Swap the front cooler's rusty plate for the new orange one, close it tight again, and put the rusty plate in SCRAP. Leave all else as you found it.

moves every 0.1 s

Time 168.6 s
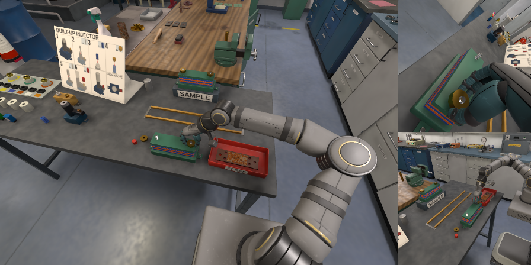C552 R490639345500600500404500527027t512518604i518558605m503557605e583587299 E513552

Rt502523493i499486496m500493498
Rt503524493i499484495m501492498
R500499500500512500500t503523493
R500499500500533500500e489455480
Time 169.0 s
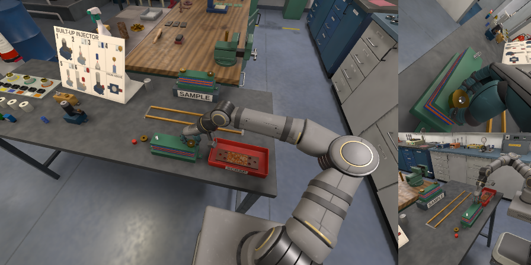C552 R490639345500600500406500535025t512519604i518557605m504556605e583585298 E513552

R500499500500551500500
R500499500500560500500
R500500499500563500500e430427460
R500500500500565501500
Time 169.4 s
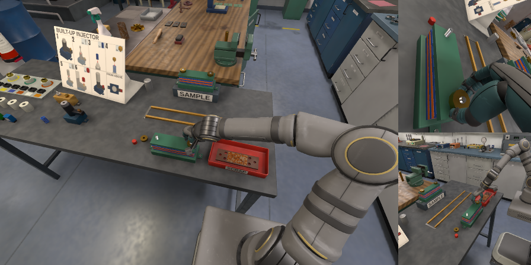C552 R490639345501600499452501588025t510519604i518557605m504557605e567559286 E513552

R501499500501566501500
R501498501501566501500e450493504
R501498501501566500500
R501499501500567500500t507523492m500492497
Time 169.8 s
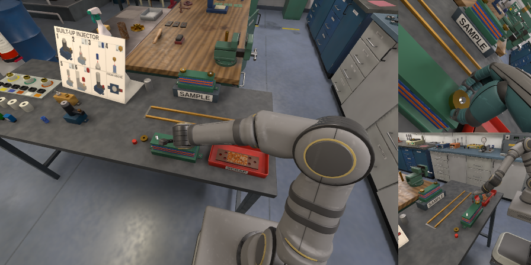C552 R490639346499600500529501596025t509519604i518556605m504557605e548554285 E513552

R501499500500567499500e463525535
R502499500500567499500t508523493i499487496
R504500498500556499500
R503500497499535499500m500490496
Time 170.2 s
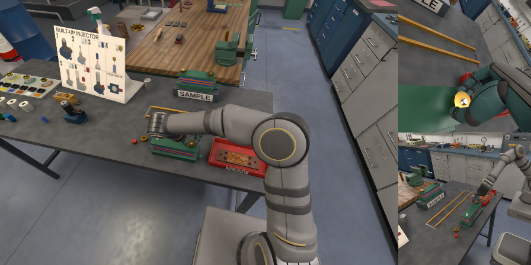C552 R490638346499600501586500552023t512520604i518555605m504558605e536562295 E513552

R503500496499516499500
hold
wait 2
Rt503512497i499494498m500494498
Rt500501500i500499500m500499500
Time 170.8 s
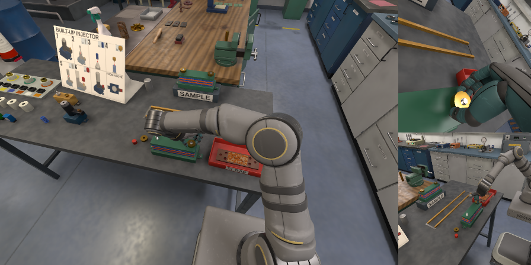C552 R490638346499600501589500545024t511520604i519555605m504559605e534564297 E513552

Rt500499500i500501500m500501500
Rt500499500i500501500m500502500
Rt500499500i499501500m500502500
Rt500498500i499501500m500503500
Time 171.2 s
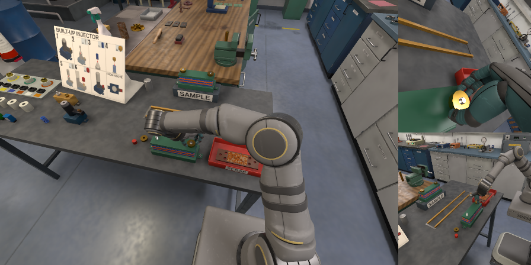C552 R490638346500600501589500545029t511518604i519558605m504561606e534564297 E513552

Rt500493500i499507500m500506500
Rt501494500i499509500
hold
Rt501499501i500503500
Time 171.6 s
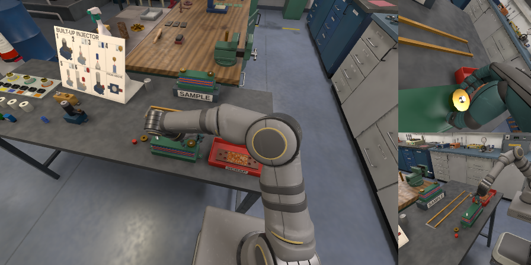C552 R490638345500600500589500545042t512512604i518567605m504566606e534564297 E513552

hold
Ri500499500
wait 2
R501499501500478500500e512490493
R501499501500456500500
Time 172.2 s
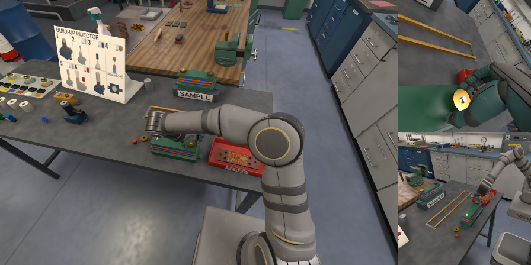C552 R490639345500600500587500550042t512512605i518567605m504567606e535563297 E513552

R501499500500440500500
R501499498500435500500e535474467
R500499498500434500500
R501500499500434500500e538486471
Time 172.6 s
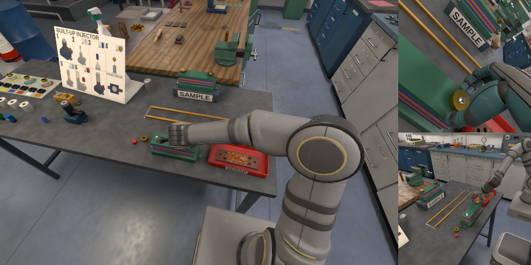C552 R490639345500600500528500596042t512512605i518566605m504567606e546554286 E513552

R501500499500435500500
R501500499500435500500e553512500
R501498500500436501500
R501497501500439502500
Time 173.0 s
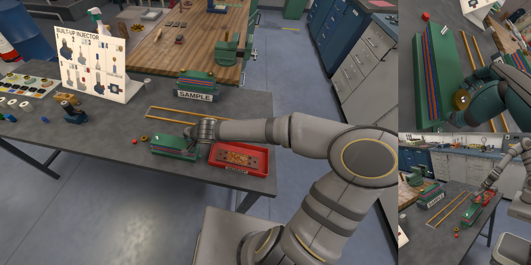C552 R490639344502600499443501582042t512512605i518566605m504567605e563557284 E513552

R501497503501456502500
hold
R501499501500492501500
hold
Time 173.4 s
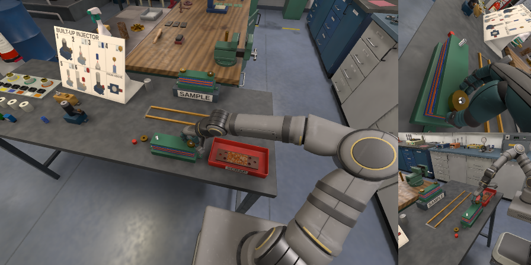C552 R490638345500600500422500562042t512512605i518566605m504567606e577569291 E513552

R501500500
Rt500503500i500498500m500497500
Rt500508500i500492500m500492500
Rt500512500i500488500m500488500
